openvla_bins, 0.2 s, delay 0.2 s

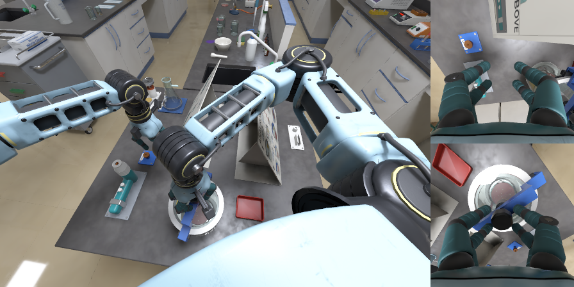R -56 143 438, 0 58 81, -83 45 -32, 35, tips 18 -26 131, 19 26 131, -19 25 131, -19 -26 131. L -200 4 546, 0 58 81, 95 25 -18, 38, tips 18 27 131, 19 -27 131, -19 -27 131, -19 27 131. Base. Camera 1543, 0 -58 -82

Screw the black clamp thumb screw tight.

127 128 128 127 132 134 20 128 134 126 128 117 123 128 117 123 128 139 123 128 128 128 128 128 128 86 128 128 128 128 128 128 128 128 128 128 128 128 128 128 128
